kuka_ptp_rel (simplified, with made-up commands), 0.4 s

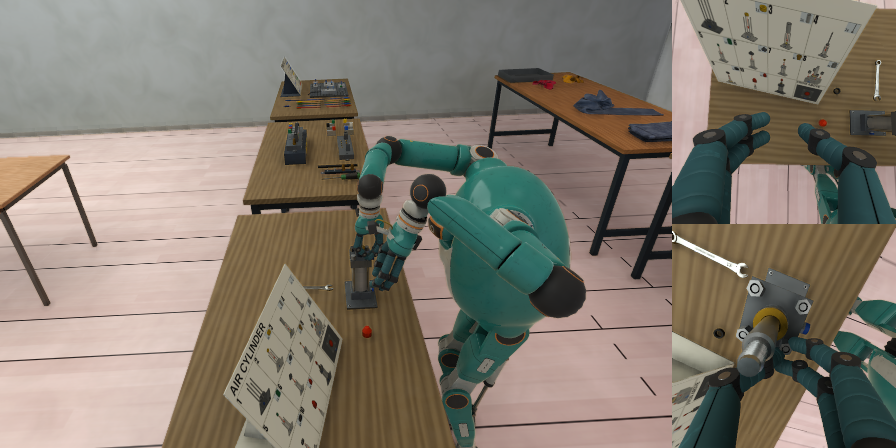R joints 110 18 -74 84 -79 90 55, 380 117 184, 1 -1 -100, -83 -56 -1, 0, tips 0 -8 144, 12 13 146, -12 -4 141. L joints 130 120 -89 127 -78 93 -47, 332 422 336, 42 8 -91, 16 -99 -2, 30, tips 0 24 146, 12 -23 147, -12 -23 147. Torso joints 482. Base. Camera 286 1203 940, 15 -85 -51, -99 -15 -3

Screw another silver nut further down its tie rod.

R: PTP_REL {A1 0.67, A2 -0.16, A3 -0.90, A4 -0.95, A5 1.01, A6 -0.43, A7 14.97}
L: GRIP(30.0)
